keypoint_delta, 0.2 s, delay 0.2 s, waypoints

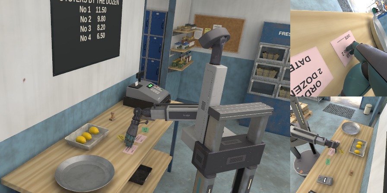R -16 995 1670, -22 97 12, -9 10 -99, 93, tips 15 -37 105, 21 130 98, 3 133 102, -13 132 99, -32 124 77. Camera 1895, 3 35 94, 100 -9 0

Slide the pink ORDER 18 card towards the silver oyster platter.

R499502486501499500501500500t500500500i500500501m500500501l500500500
